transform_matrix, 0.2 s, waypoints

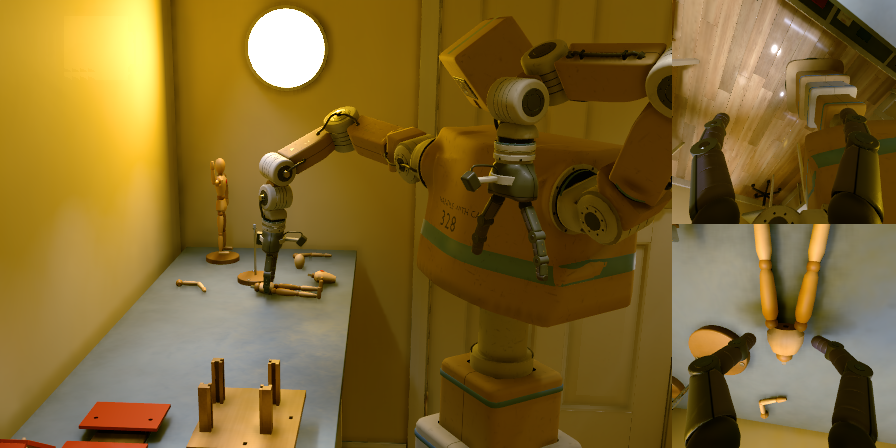R 247 -639 36, 2 -16 -99, 51 85 -12, 66, tips 0 -41 146, 0 41 147. L 229 264 336, 0 0 -100, 0 -100 0, 126, tips 0 75 146, 0 -74 147. Base. Camera 970 1127 660, -45 -86 -24, -89 46 1
right matrix: -0.857 0.515 0.023 0.247 0.506 0.848 -0.157 -0.639 -0.100 -0.122 -0.987 0.036; gripper: 0.066; thumb: 0.000 -0.041 0.146; index: 0.000 0.041 0.147
left matrix: 1.000 0.000 -0.003 0.229 0.000 -1.000 0.002 0.264 -0.003 -0.002 -1.000 0.336; gripper: 0.126; thumb: 0.000 0.075 0.146; index: 0.000 -0.074 0.147
base: 0.000 0.000 0.000

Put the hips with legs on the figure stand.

right matrix: -0.861 0.508 0.027 0.248 0.498 0.852 -0.159 -0.640 -0.104 -0.124 -0.987 0.022; thumb: 0.000 -0.042 0.146
left matrix: 1.000 0.001 -0.002 0.228 0.001 -1.000 0.001 0.264 -0.002 -0.001 -1.000 0.337
base: 0.001 0.000 0.001
